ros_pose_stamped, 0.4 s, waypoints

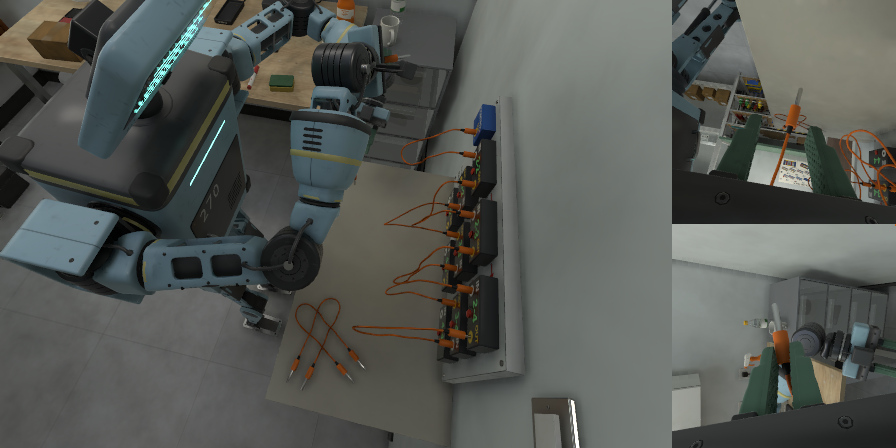R 415 247 477, 27 85 -46, 27 -53 -80, 12. L 373 287 162, -13 -74 -66, 99 -17 0, 41. Base. Camera 449 -366 896, -10 46 -88, 98 22 0
right_pose: {position: {x: 0.4150, y: 0.2469, z: 0.4774}, orientation: {x: -0.853, y: -0.053, z: -0.190, w: 0.484}}
right_gripper: {position: 0.0124}
left_pose: {position: {x: 0.3725, y: 0.2874, z: 0.1623}, orientation: {x: 0.697, y: 0.586, z: -0.316, w: 0.266}}
left_gripper: {position: 0.0407}
base: {forward: 0.0000, left: 0.0000, turn_left: 0.000}

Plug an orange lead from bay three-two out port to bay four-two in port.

right_pose: {position: {x: 0.4162, y: 0.2487, z: 0.4844}, orientation: {x: -0.850, y: -0.046, z: -0.193, w: 0.489}}
right_gripper: {position: 0.0000}
left_pose: {position: {x: 0.3755, y: 0.2834, z: 0.1623}, orientation: {x: 0.697, y: 0.586, z: -0.316, w: 0.267}}
